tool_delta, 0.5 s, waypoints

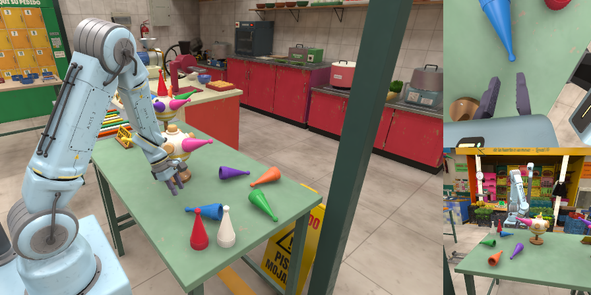R -157 514 721, 38 91 -15, -37 0 -93, 30. Camera 1421, 0 44 90, 100 1 0

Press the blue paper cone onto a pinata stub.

R501500513502502494500
